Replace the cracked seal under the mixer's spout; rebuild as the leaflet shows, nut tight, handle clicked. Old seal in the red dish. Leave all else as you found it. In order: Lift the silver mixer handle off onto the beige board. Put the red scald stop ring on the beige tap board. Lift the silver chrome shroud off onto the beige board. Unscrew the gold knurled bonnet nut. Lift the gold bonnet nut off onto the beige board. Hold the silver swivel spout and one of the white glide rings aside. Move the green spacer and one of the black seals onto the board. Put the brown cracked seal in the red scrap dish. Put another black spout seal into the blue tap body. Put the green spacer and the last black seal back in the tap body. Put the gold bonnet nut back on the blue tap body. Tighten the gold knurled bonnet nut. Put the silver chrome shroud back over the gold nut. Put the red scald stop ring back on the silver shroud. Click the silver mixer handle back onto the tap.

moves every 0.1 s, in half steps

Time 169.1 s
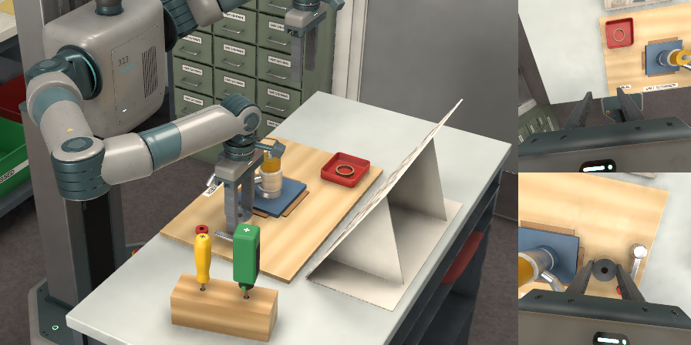C533 R494783630500600500452500412054e422719586 L531739720500600500450500413058e545688803

R498498501500500500490
R498496501500500500490
R498486501500500500490
R498470501
R500440503
R500412503e505454509
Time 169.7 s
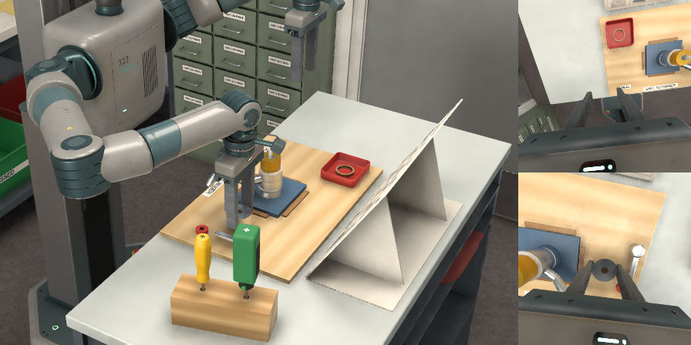C533 R494781630500600500452500412054e422717587 L531739720500600500450500413058e545688803

R500386503e505440512
R501372507e509432516
R508370522e522432523
R518376540500502500500e538430533
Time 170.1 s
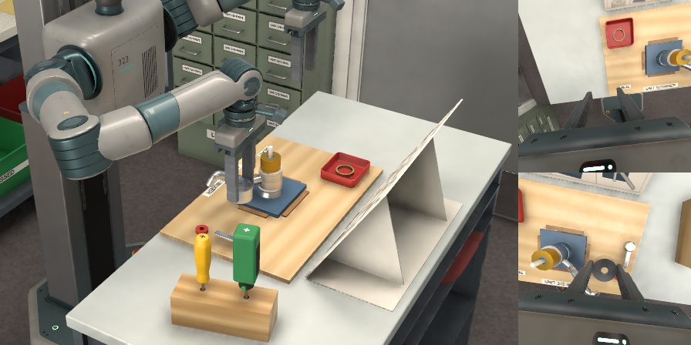C533 R495761631500600500452500412054e422707589 L531739720500600500450500413058e545688803

R534396565
R547416586
R557442604
R560462611
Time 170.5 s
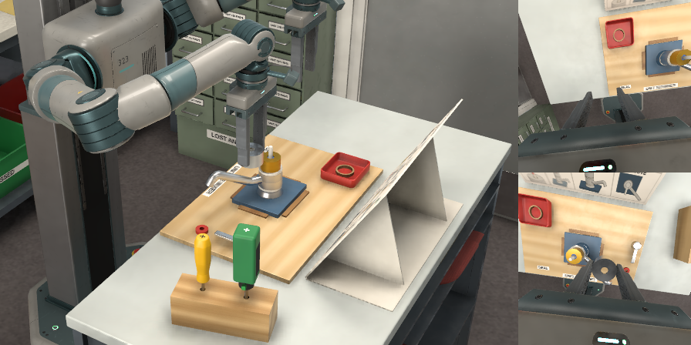C533 R501746643500600500451499413054e433698596 L531739720500600500450500413058e545688803

R558480606e588472564
R550496594
R534512565
R518522540
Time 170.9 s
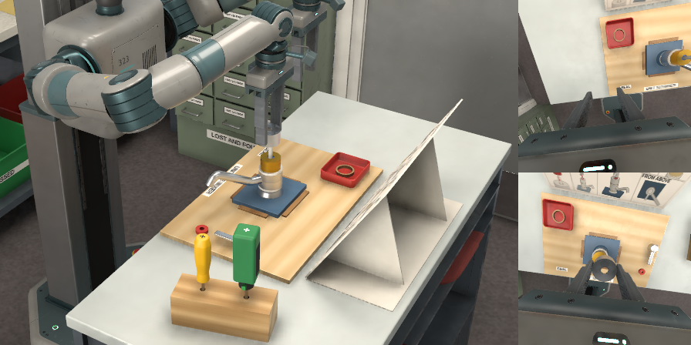C533 R510745658499600499451499413054e446694606 L531739721500600500450500413058e545688803

R507520518
hold
hold
hold
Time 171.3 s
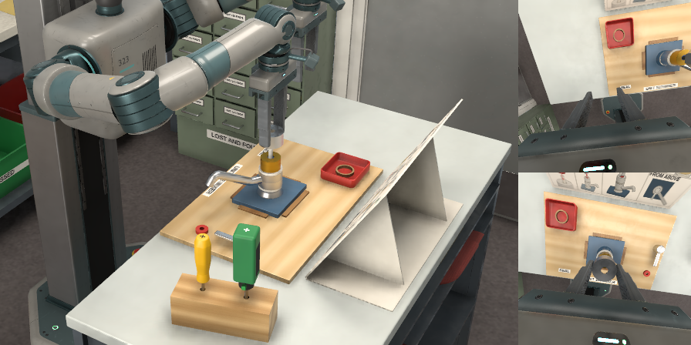C533 R511748660500600500451500413054e447695606 L531739720500600500450500413058e545688803

hold
R497508500
R499520498
R499536498
R499544498
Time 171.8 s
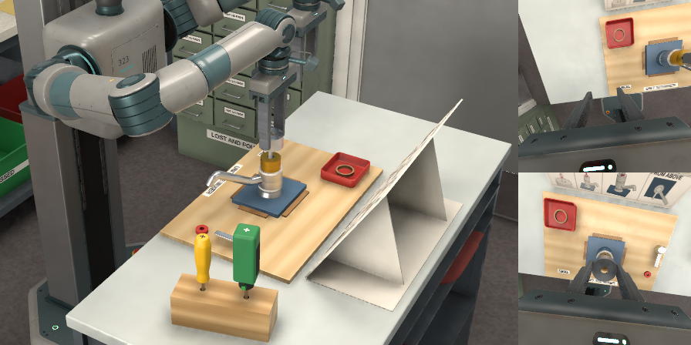C533 R512750660500600500451500413054e448697606 L531739720500600500450500413058e545688803

R497540500
R497530500
R497520500
R498516501
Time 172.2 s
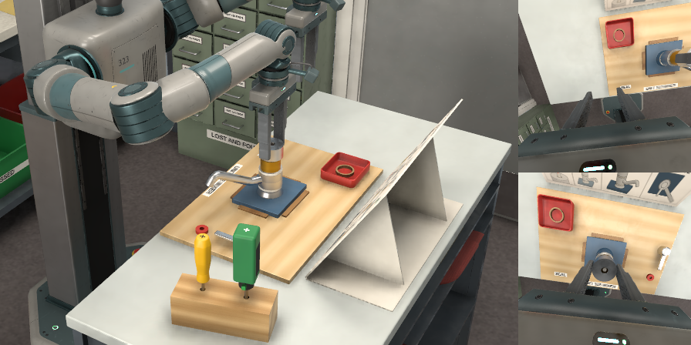C533 R512756660500600500451500413054e448700605 L531739720500600500450500413058e545688803

R498510501
hold
hold
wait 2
R497498500500502500500
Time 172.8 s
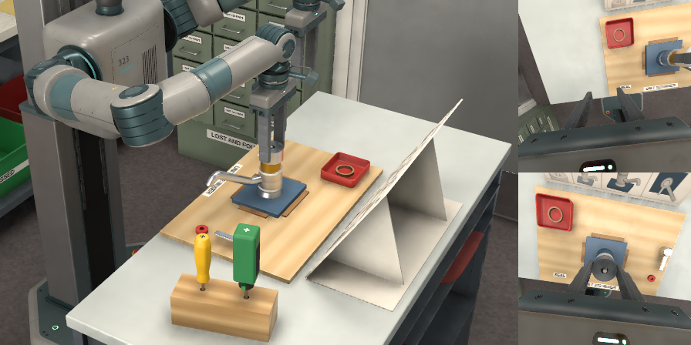C533 R512758660500600500451500413054e448701605 L531739720500600500450500413058e545688803

hold
hold
R498504501
R498512501
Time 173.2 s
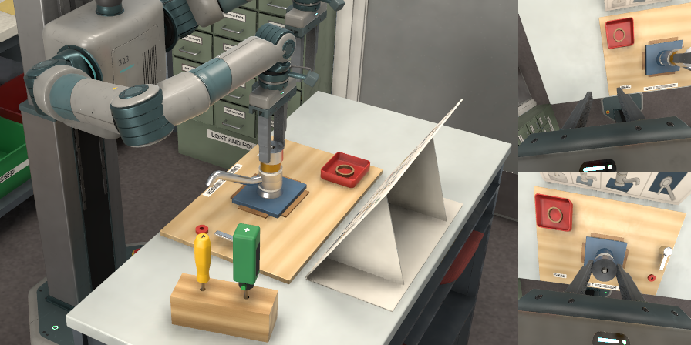C533 R512758660500600500450500413054e448701604 L531739720500600500450500413058e545688803

R498520501
R497524500
R497522500
R497522500500500500515
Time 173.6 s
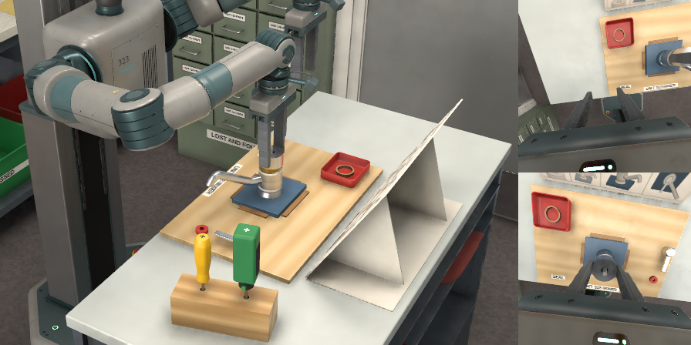C533 R512761660500600500450500413054e448703604 L531739720500600500450500413058e545688803

hold
hold
hold
R498496501
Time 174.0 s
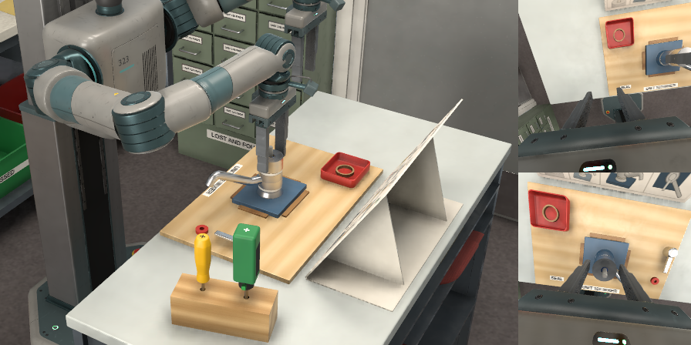C533 R512763660500600500450500413069e449704604 L531739720500600500450500413058e545688803

R497484503e500488503
R497466503
R497438503
R494416500
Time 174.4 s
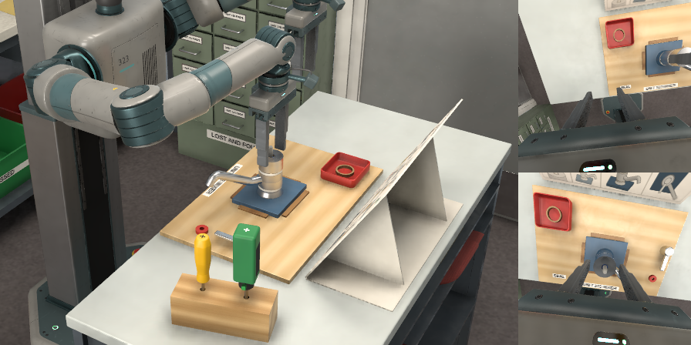C533 R511758660500600500450500413069e448701604 L531739720500600500450500413058e545688803

R486412493
R473424481
R450450456
R425478433500500500495e422498451
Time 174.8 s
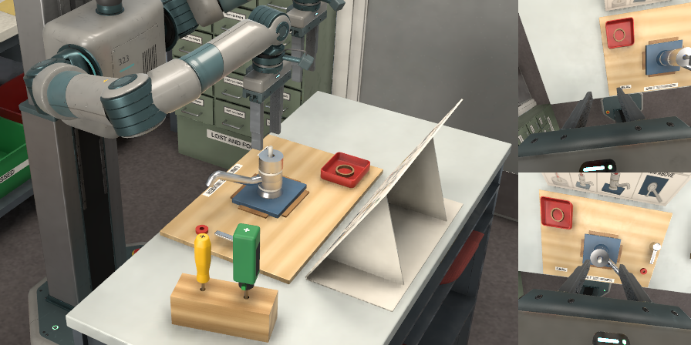C533 R507746656500600500450500413069e444696604 L531739721500600500450500413058e545688803

R408504416e399514436
R398522408500500500489
R397538406
R397548406501500502492
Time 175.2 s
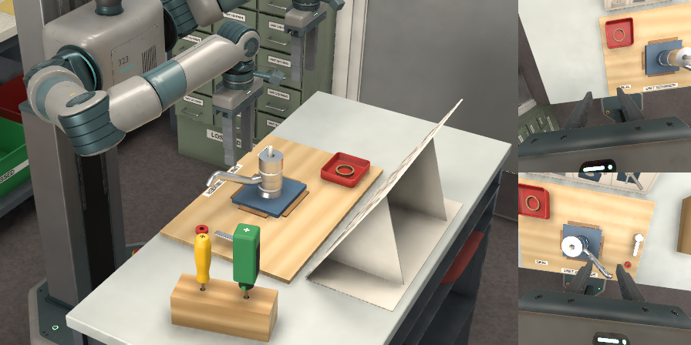C533 R494749643501600500450500413056e427699593 L531739720500600500450500413058e545688803

R400558409
R404566414e383558452
R419582429e401556463
R440594448498500501500
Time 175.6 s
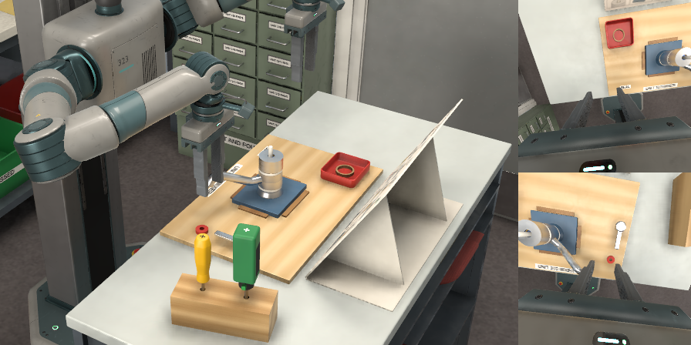C533 R477761628500600501450501413048e408708585 L531739720500600500450500413058e545688803

R464586470
R481568487
R493540495
hold
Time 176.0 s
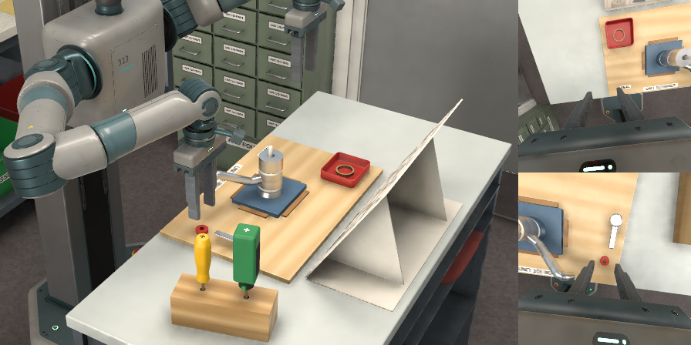C533 R474772625500600500450500413048e402715582 L531739720500600500450500413058e545688803

hold
hold
hold
R498510504
R497526503
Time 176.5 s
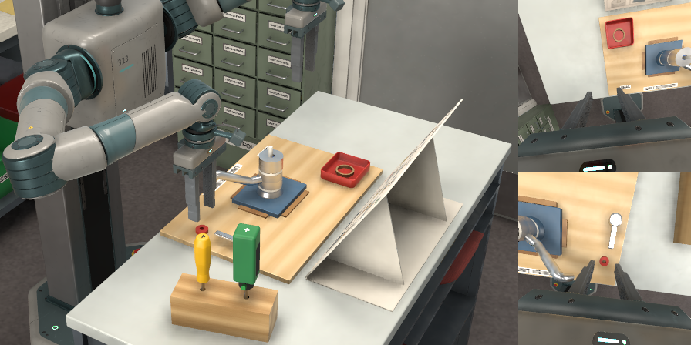C533 R474773625500600500450500413048e402716582 L531739720500600500450500413058e545688803

R495544504
R497556503
R497556503
R498550501
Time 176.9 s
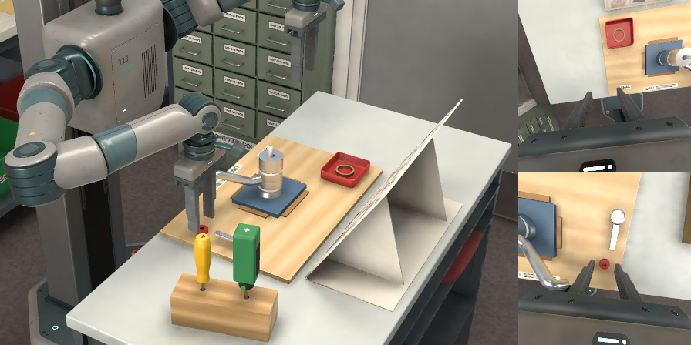C533 R474781625500600500450500413048e402720582 L531739720500600500450500413058e545688803

R498532501
hold
hold
R500500503500500500460
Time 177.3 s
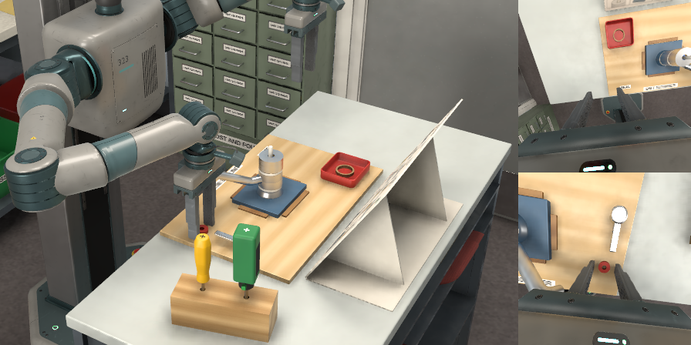C533 R474785625500600500450500413048e401722581 L531739720500600500450500413058e545688803

R500498503500500500460
R500498503500500500472
hold
R498496501
R498484501e501488502
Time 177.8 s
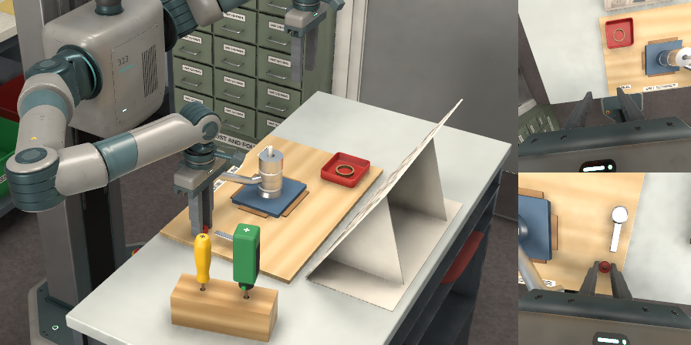C533 R474785625500600500450500413027e402722581 L531739720500600500450500413058e545688803

R498466501e501482502
R498434501e504466505
R500404503e505454506
R500378503e508442509
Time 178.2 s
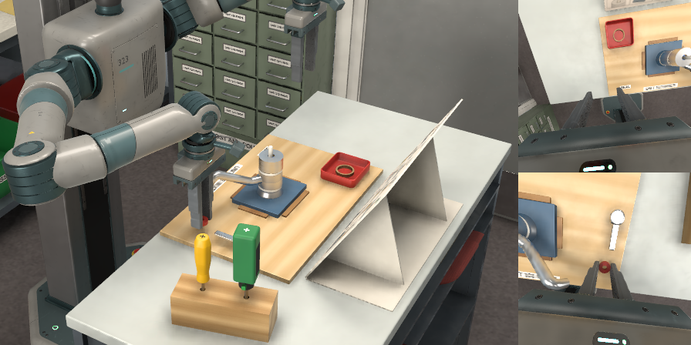C533 R474777625500600500450500413027e401717582 L531739720500600500450500413058e545688803

R504366507e516436513
R519370523e537434519
R538384541
R564412564
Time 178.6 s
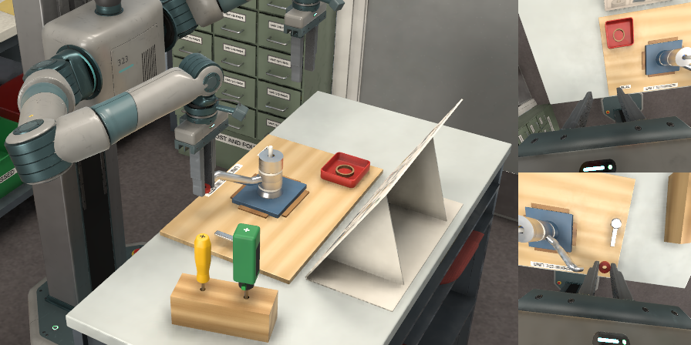C533 R476759627500600500450500413027e406707584 L531739720500600500450500413058e545688803

R584436581
R597456593e625454552
R601464598
R602472599
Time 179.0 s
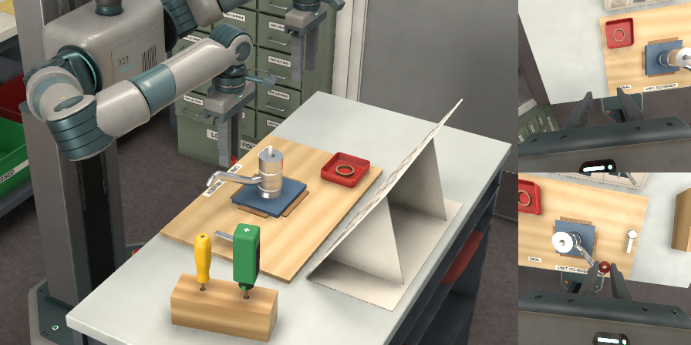C533 R491748641499600500450499413027e424699592 L531739720500600500450500413058e545688803

R601480601
R594492593
R583502582e593486563
R559514557e566500544
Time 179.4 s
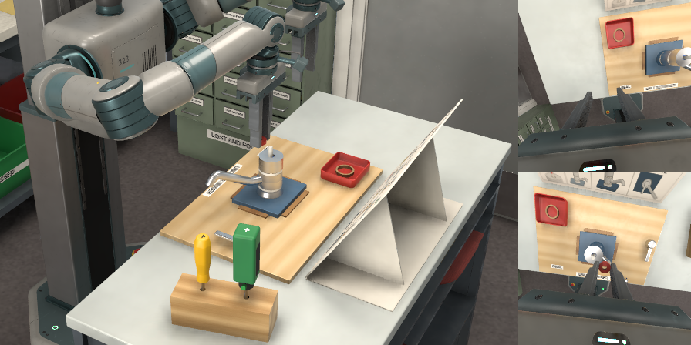C533 R507746656499600500450499413027e443695603 L531739720500600500450500413058e545688803

R535522536e539506525
R514520517
hold
hold
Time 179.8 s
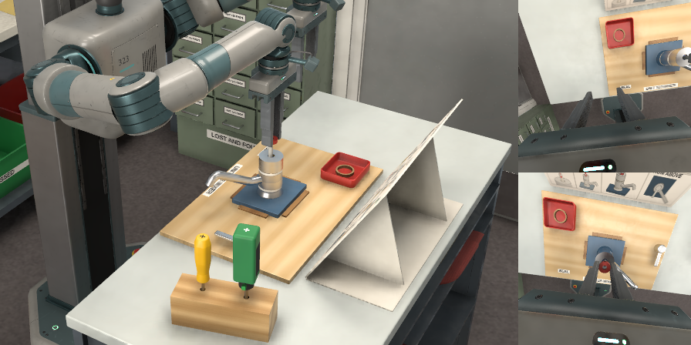C533 R511749660499600500450500413027e447696606 L531739720500600500450500413058e545688803

hold
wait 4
R496500498
hold
hold
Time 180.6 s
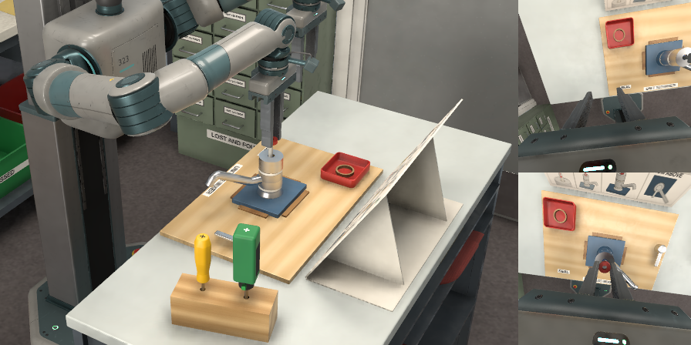C533 R511750660500600500450500413027e447696606 L531739720500600500450500413058e545688803

R497498500
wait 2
R498502501
R498508501
R498512501
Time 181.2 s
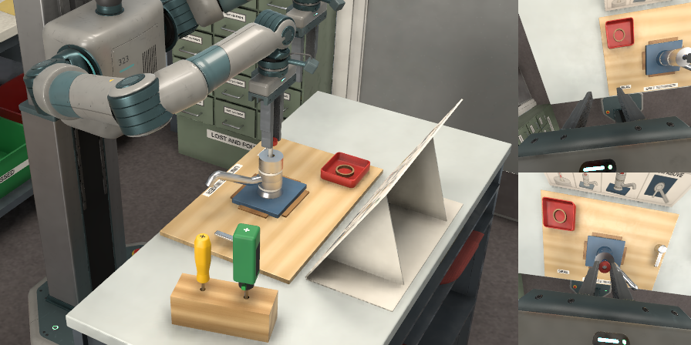C533 R511751660500600500450500413027e447696606 L531739720500600500450500413058e545688803

R497514500
R497514500
R497512500
R497508500
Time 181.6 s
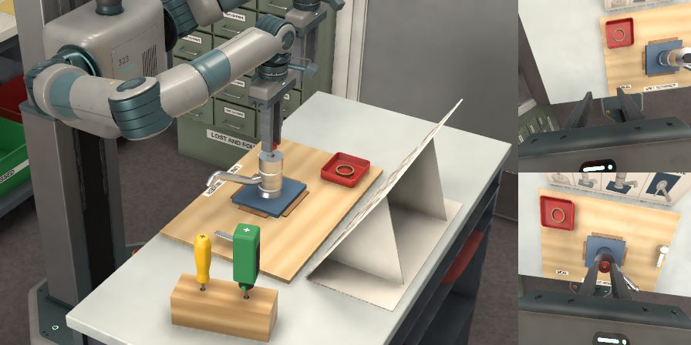C533 R511753660499600500450500413027e448698605 L531739720500600500450500413058e545688803

hold
hold
hold
R498504501
R498510501
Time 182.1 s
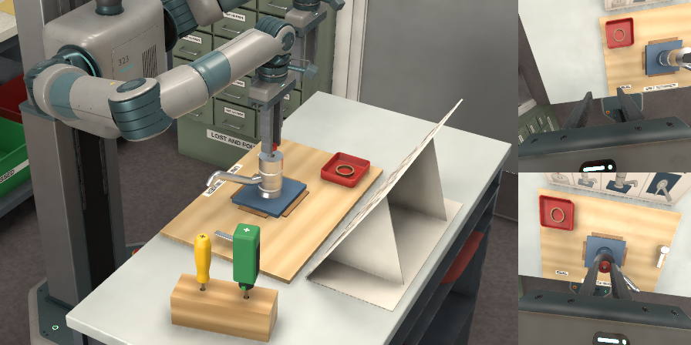C533 R511754660500600500450500413027e448698605 L531739720500600500450500413058e545688803

R498516501
R497520500
R497522500
R497520500500500500515
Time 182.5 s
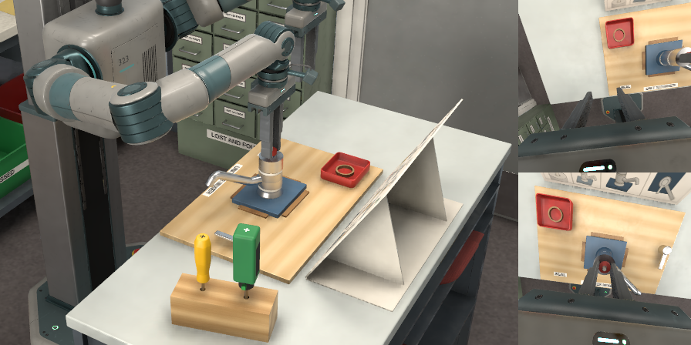C533 R511757660500600500450500413028e448700605 L531739720500600500450500413058e545688803

hold
hold
R498500501
R498496501
R498486501
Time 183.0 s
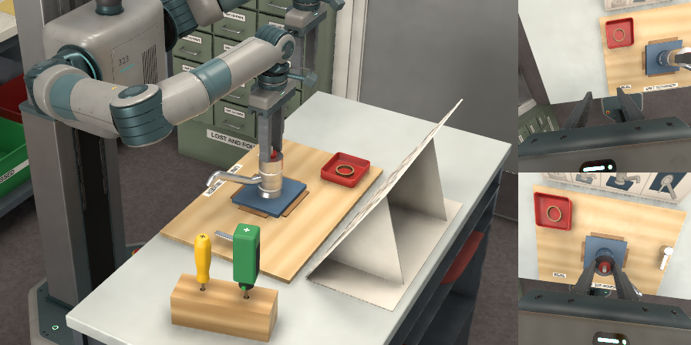C533 R511758660499600500450500413042e448701604 L531739720500600500450500413058e545688803

R498470501
R497446500
R495428494
R488434473
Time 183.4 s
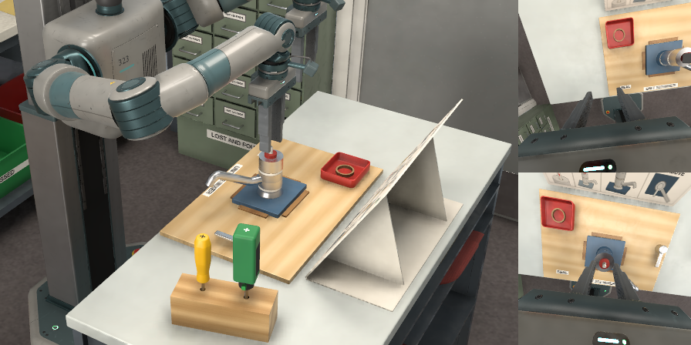C533 R511750660500600500450500413042e448698605 L531739720500600500450500413058e545688803

R482452445e463484481
R472478414e444502461
R465498388500500500503e429516450
R462516375
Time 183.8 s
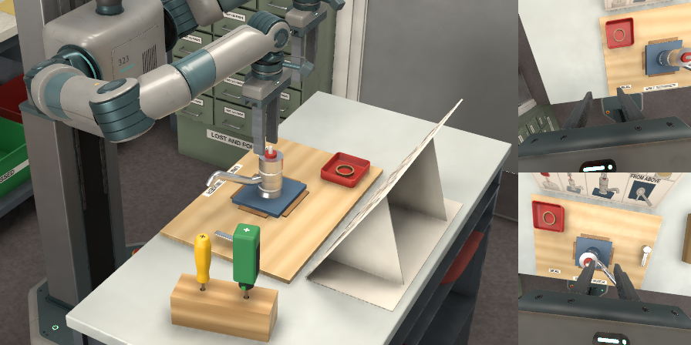C533 R507747646500600500450500413045e440696601 L531739720500600500450500413058e545688803

R460532372500500500503
R460542372
R461550373499500498503
R461556376
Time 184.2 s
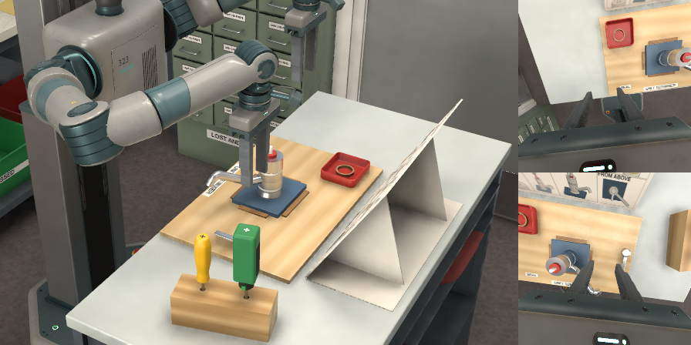C533 R501753625500600501450501413051e427703592 L531739720500600500450500413058e545688803

R464564383e432546463
R470578405
R477590433
R486582462
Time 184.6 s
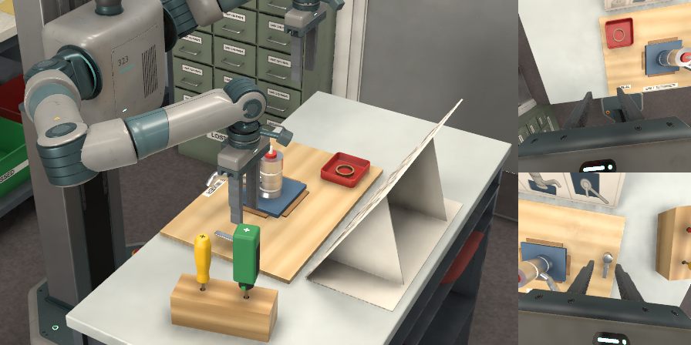C533 R497766611500600501450501413051e417711586 L531739720500600500450500413058e545688803

R493564482
R498536494
hold
hold
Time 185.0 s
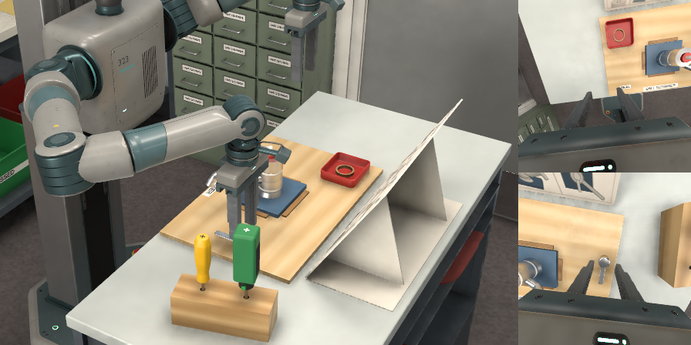C533 R496773609500600500450500413051e415716585 L531739720500600500450500413058e545688803

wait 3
R498498504
R501498504
hold
hold
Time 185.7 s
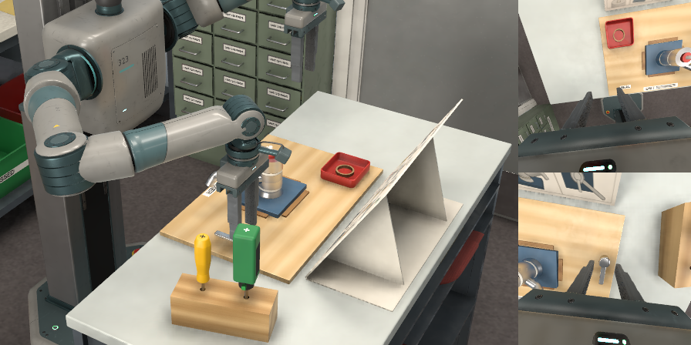C533 R497773609500600500450500413051e415716585 L531739720500600500450500413058e545688803

hold
hold
R500510503500502500500
R503524503
R503544503
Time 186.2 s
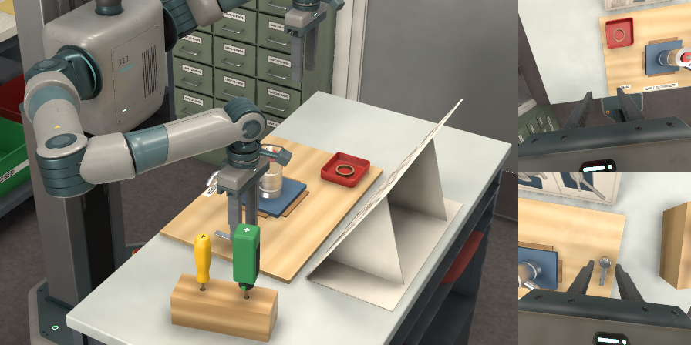C533 R497775609500600500450500414051e415716585 L531739720500600500450500413058e545688803

R501556502
R500556503
R498546501
R498528501
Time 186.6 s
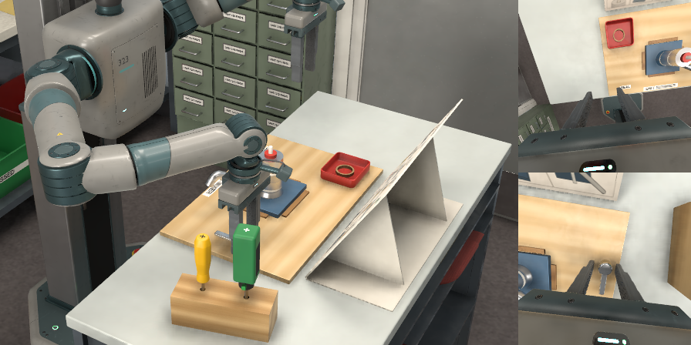C533 R497784609500600500450500414051e416721584 L531739720500600500450500413058e545688803

R498514501
hold
R500500503500500500460
R500498503500500500460
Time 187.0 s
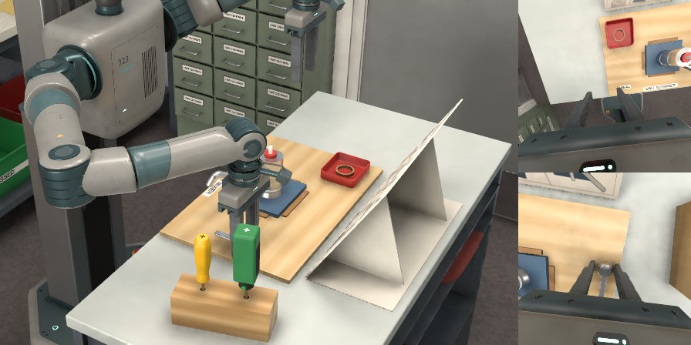C533 R497785609500600500450500414032e416722584 L531739720500600500450500413058e545688803

R498498501500500500460
R498498501500500500490
R498496501500500500490
R498484501500500500490e505484503
R498464501e503478503
R500430503
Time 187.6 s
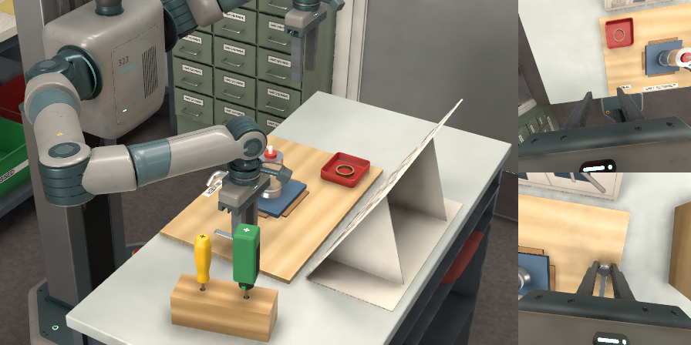C533 R497783609500600500450500414031e416720585 L531739720500600500450500413058e545688803

R500400503
R498374504
R501362510
R506370532
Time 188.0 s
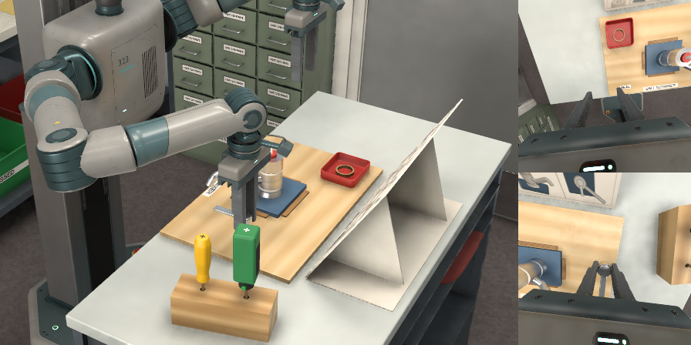C533 R497766610500600500450500414031e416712586 L531739720500600500450500413058e545688803

R515386561e542436528
R525414594e561442535
R531438620e570450540
R533456635e580460545
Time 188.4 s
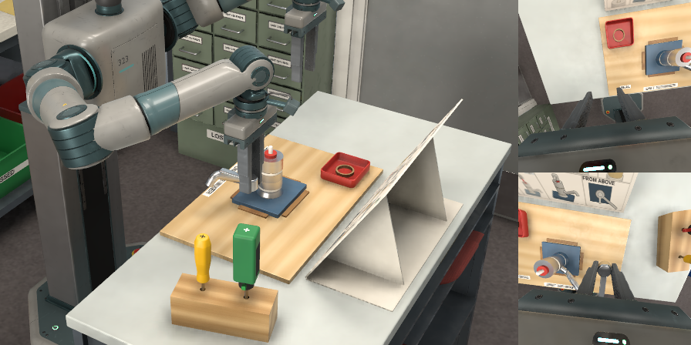C533 R501751622500600500450500414031e424703591 L531739720500600500450500413058e545688803

R535466641e584464550
R536472642e586466555
R535480641e587468560
R533490632
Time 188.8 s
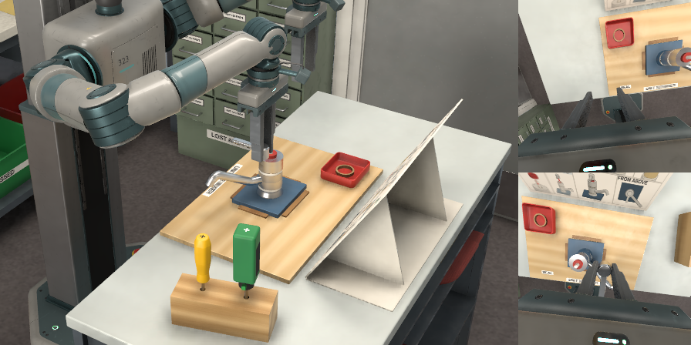C533 R507746644500600499450499414031e437697599 L531739720500600500450500413058e545688803

R529500617
R519514584
R511522551
R504520523
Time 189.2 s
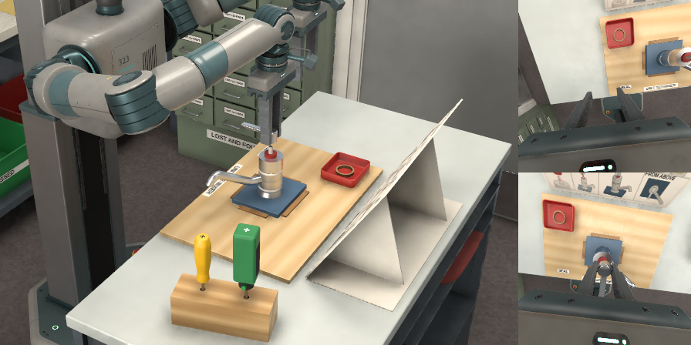C533 R511747659500600500450499414031e447695606 L531739721500600500450500413058e545688803

hold
hold
hold
hold
hold
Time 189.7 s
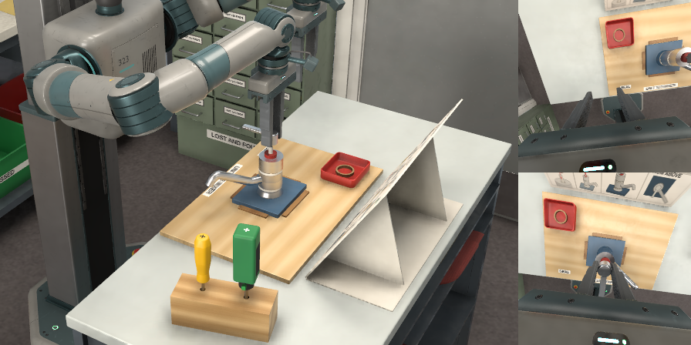C533 R511749660500600500450500414031e447696606 L531739720500600500450500413058e545688803

hold
hold
R496498498
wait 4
R498502501
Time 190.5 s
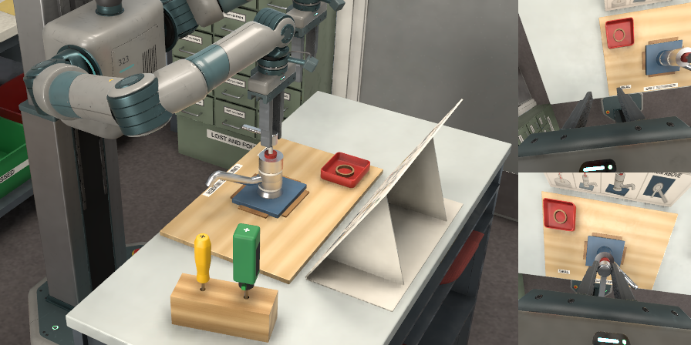C533 R511749660500600500450500414031e447696606 L531739720500600500450500413058e545688803

R498508501
R500512500500502500500
R500514500
R500512500500504500500
